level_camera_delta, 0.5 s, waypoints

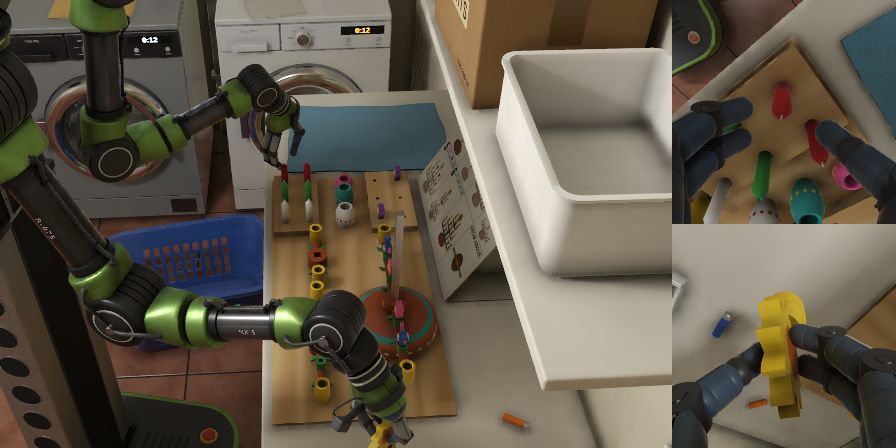R 72 1061 723, 11 99 11, -71 0 71, 11, tips 0 -15 146, 12 11 146, -12 14 146. L -126 1124 1529, -1 100 0, 64 0 77, 42, tips 0 30 145, 12 -29 147, -12 -29 147. Base. Camera 1233, 0 66 75, 100 0 0

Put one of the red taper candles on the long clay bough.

R500499500500500500489t500522490i500485493m500482492 L498539503500500499488t500493499i500507500m500508499 B500500500
